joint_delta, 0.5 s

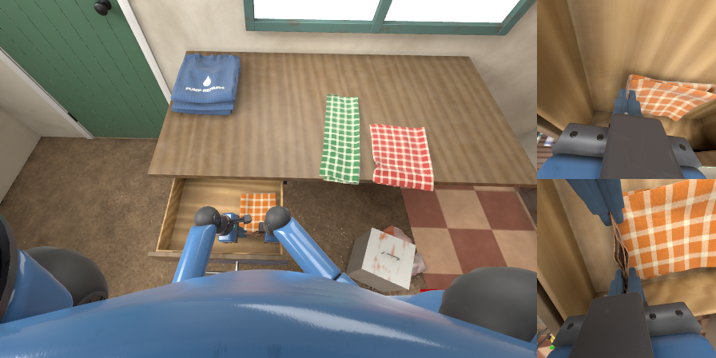R joints -40 -7 94 3 -81 -51, 332 11 715, 6 12 -99, 100 1 6, 11. L joints -5 -18 101 22 -78 92, 329 111 715, 6 -37 -92, 100 1 6, 4. Torso joints 688. Base. Camera 95 3 1595, 47 2 -88, 4 -100 0

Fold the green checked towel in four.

R504503505512476498513 L501502504501475509520 B500500500
